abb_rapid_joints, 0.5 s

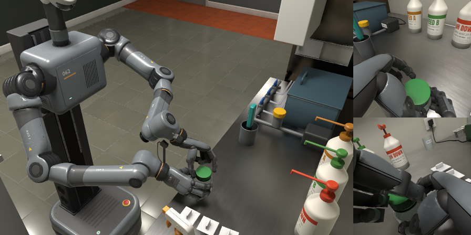R joints 30 26 -21 82 -150 34 -105, 714 -41 48, 40 76 -51, 89 -46 1, 55, tips 18 12 124, 27 84 125, 6 83 124, -15 79 121. L joints 67 17 -65 75 23 -89 137, 711 -32 89, 42 -30 -86, -51 -86 6, 41, tips 17 -7 124, 27 -85 125, 6 -44 75, -13 -40 66. Torso joints 672. Camera 1034 -713 883, -43 67 -60, 84 54 0
T_ROB_R: MoveAbsJ [29.7,26.5,-21.3,81.6,-149.6,33.7,-104.7], vmax, fine, tool0;
T_ROB_R: g_MoveTo 55.5;
T_ROB_R: Set_thumb [17.6,11.5,123.5];
T_ROB_R: Set_index [26.9,83.7,124.6];
T_ROB_R: Set_middle [5.6,83.3,124.4];
T_ROB_R: Set_ring [-15.4,78.8,121.2];
T_ROB_L: MoveAbsJ [66.8,17.4,-64.9,74.5,22.9,-89.2,136.6], vmax, fine, tool0;
T_ROB_L: g_MoveTo 40.7;
T_ROB_L: Set_thumb [16.8,-7.3,123.7];
T_ROB_L: Set_index [27.0,-85.0,125.1];
T_ROB_L: Set_middle [5.6,-44.1,74.5];
T_ROB_L: Set_ring [-13.1,-40.4,66.4];
Set_torso [671.9];

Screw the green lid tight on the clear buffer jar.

T_ROB_R: MoveAbsJ [29.6,26.5,-21.3,81.5,-149.5,33.5,-104.7], vmax, fine, tool0;
T_ROB_R: g_MoveTo 40.9;
T_ROB_R: Set_thumb [18.9,44.6,116.5];
T_ROB_R: Set_index [26.9,64.8,122.6];
T_ROB_R: Set_middle [5.6,72.0,122.4];
T_ROB_R: Set_ring [-16.5,75.0,121.1];
T_ROB_L: MoveAbsJ [66.7,17.5,-64.9,74.6,23.0,-88.8,136.2], vmax, fine, tool0;
T_ROB_L: g_MoveTo 32.3;
T_ROB_L: Set_thumb [16.9,-12.3,123.7];
T_ROB_L: Set_index [26.7,-76.1,125.1];
T_ROB_L: Set_middle [5.6,-44.2,74.6];
T_ROB_L: Set_ring [-13.3,-40.7,66.3];
